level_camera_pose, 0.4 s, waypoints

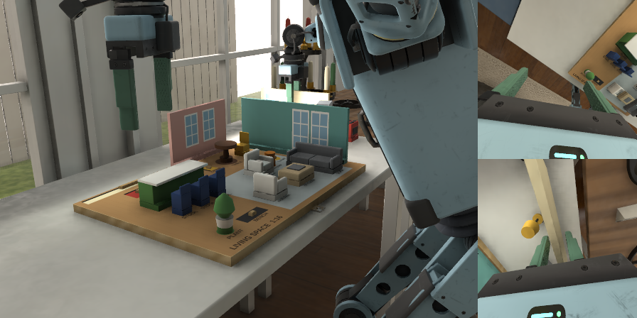R 171 288 1546, 0 100 0, 59 -1 81, 32. L -123 123 624, 0 100 -1, 21 1 98, 110. Base. Camera 393, -1 30 95, 100 3 0
R543572637500600500559499581032 L469531406500600499521501598110 B500500500

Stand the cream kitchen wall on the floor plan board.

R543572637500600499559500581010
